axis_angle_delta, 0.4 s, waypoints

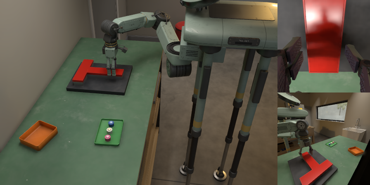R 584 -48 75, 0 0 -100, 2 -100 0, 72. Base. Camera 217 1263 943, 13 -78 -61, -99 -16 -1

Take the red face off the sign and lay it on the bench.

position: 0.0 0.0 -0.8; rotation: 0.86 -0.49 0.16 0.1
base: 0.0 0.0 0.0
